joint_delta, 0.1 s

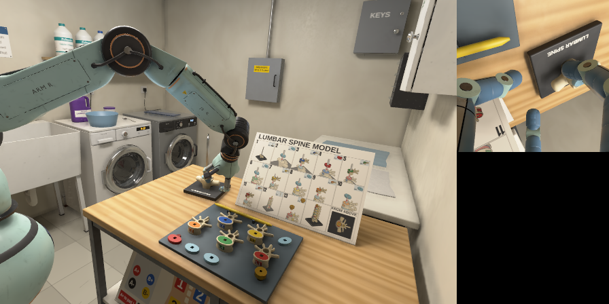R joints 45 52 75 40 56 -113, 517 -352 936, 36 33 -87, 64 60 48, 55, tips 0 -22 146, 37 21 146, -37 22 146. Torso joints 317. Base. Camera -236 -671 1314, 89 35 -30, 38 -92 6

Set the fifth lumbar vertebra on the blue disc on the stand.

R534467581543443504499t500501500i500500500m500499500 B500500500
